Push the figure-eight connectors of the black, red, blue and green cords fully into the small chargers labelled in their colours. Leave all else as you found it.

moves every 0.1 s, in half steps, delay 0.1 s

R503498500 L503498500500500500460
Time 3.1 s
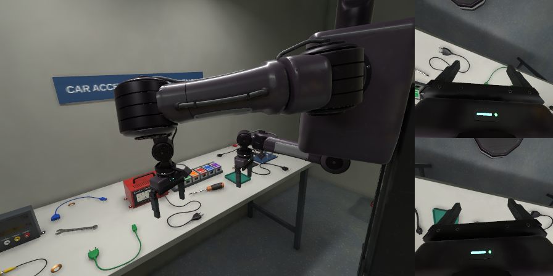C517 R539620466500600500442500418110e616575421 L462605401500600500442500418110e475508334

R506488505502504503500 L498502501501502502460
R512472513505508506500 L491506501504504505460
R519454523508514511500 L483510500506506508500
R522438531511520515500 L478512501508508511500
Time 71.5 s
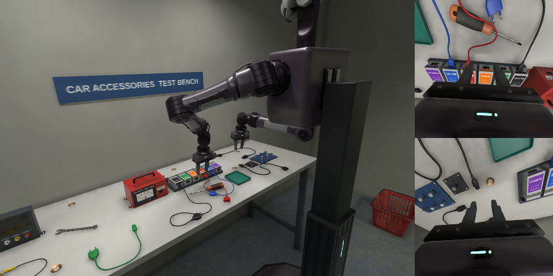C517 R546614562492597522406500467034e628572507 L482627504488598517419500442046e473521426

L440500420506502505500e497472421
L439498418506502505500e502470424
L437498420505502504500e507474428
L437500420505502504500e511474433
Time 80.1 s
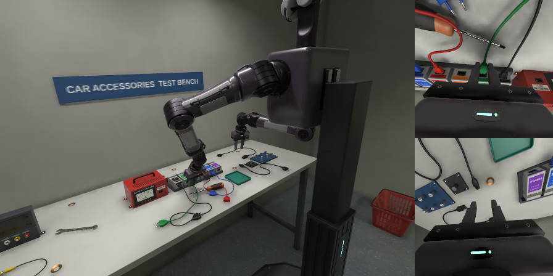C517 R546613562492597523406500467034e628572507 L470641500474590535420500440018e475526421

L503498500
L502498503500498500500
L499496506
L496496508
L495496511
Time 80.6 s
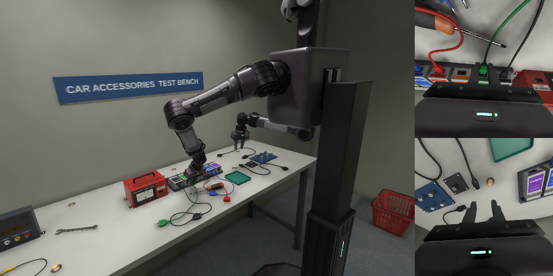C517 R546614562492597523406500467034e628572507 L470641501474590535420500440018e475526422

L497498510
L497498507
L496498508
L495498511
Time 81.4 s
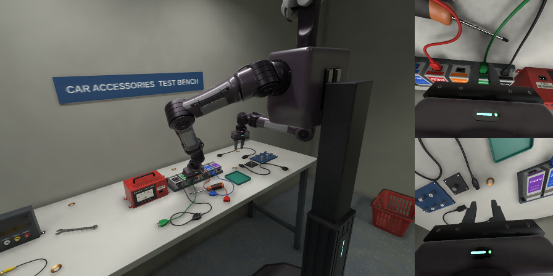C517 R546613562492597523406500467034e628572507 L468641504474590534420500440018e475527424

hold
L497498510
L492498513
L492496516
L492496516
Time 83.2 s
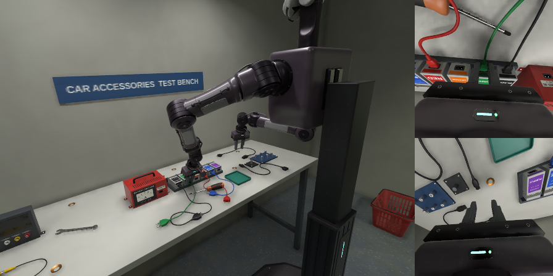C517 R546613562492597523406500467034e628572508 L466641507475591532420499440018e475527428

hold
hold
hold
L488494518
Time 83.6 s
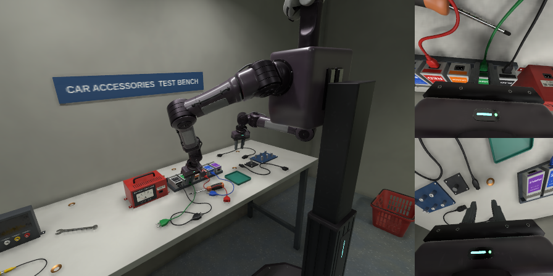C517 R547613561492597523406500467034e628572508 L466641507476592532420499440018e475527428

L497494510
L501494502
L506494495
hold
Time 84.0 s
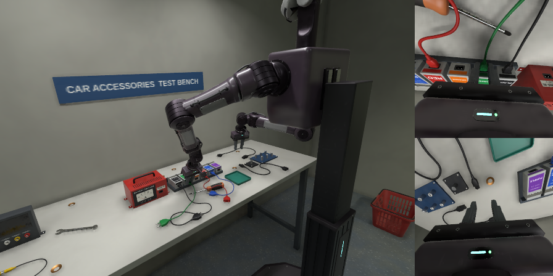C517 R546614563492597522406500467034e628572508 L466641507474590534420500440018e475527426

L508494497
L506494498
L504494499
L504494499
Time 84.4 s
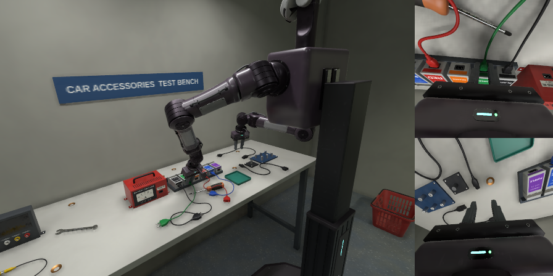C517 R546614562492597523406500467034e628572507 L466641507474590535420500440018e475527425

L504494499
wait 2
L503498498
hold
L503496498500500500500
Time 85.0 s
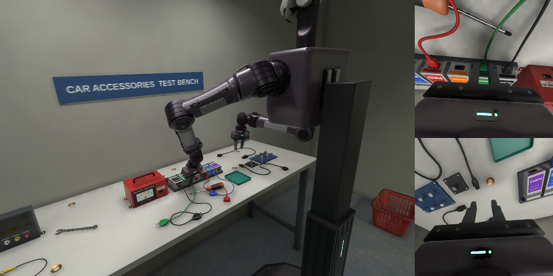C517 R546613562492597523406500467034e628572507 L466641507474590535420500440018e475527425

hold
L502498499
hold
hold
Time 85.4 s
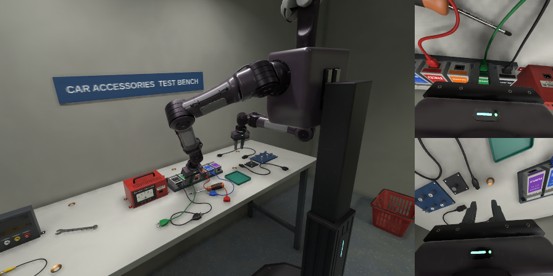C517 R546613562492597523406500467034e628572507 L466641507474590535420500440018e475527426

hold
L502498499500500500516
hold
hold
hold
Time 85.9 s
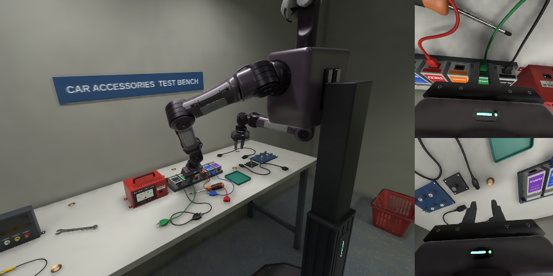C517 R546614562492597523406500467034e628572507 L466641506474590534420500440029e475527425

hold
hold
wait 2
L510472493
L515446487501500502500
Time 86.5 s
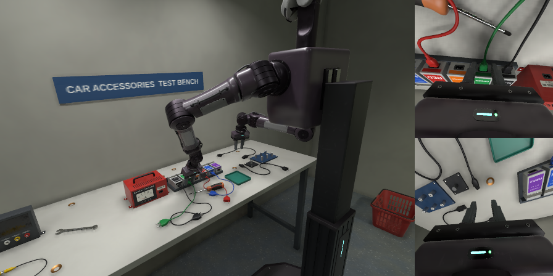C517 R546614562492597522406500467034e628572507 L467639506474590534420500440034e475526424

L516424478
L520414473504500502500
L524414468506500505500
L525420467507500507500
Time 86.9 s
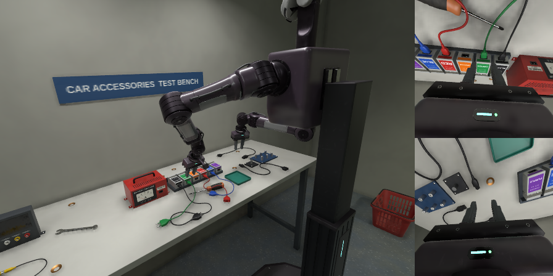C517 R546614562492597522406500467034e628572507 L470622500472588537420500440034e474517411

L523436471506500505500
L518456480505500504500
L510478490504500502500
hold
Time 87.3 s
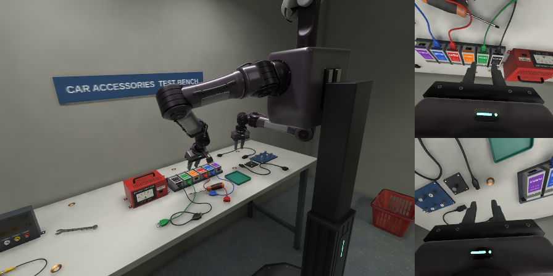C517 R546613562492597523406500467034e628572507 L474612496469586541420500440034e475513403

L503498500
hold
hold
hold
hold
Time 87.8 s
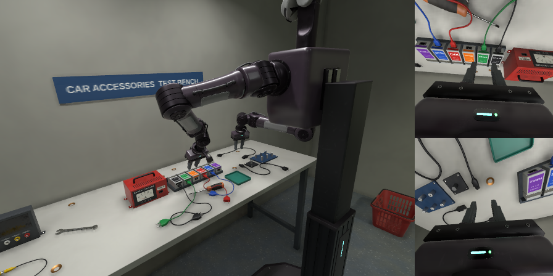C517 R546614562492597523406500467034e628572507 L474612496469586541420500440034e475513402

hold
hold
hold
hold
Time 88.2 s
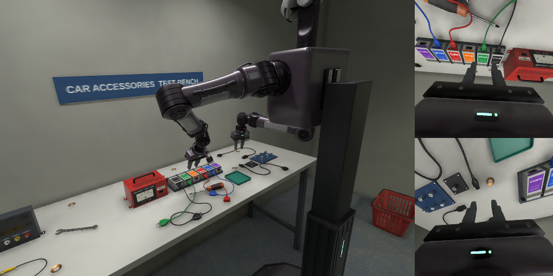C517 R546614562492597523406500467034e628572507 L474612496469586541420500440034e475513402

hold
hold
hold
hold
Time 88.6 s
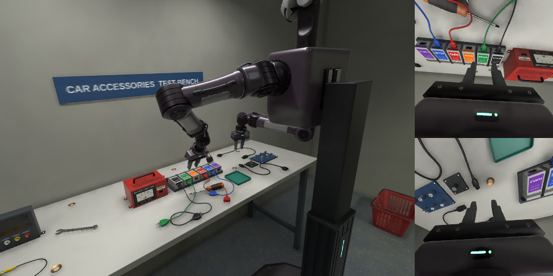C517 R546614562492597523406500467034e628572507 L474612496469586541420500440034e475513403

done
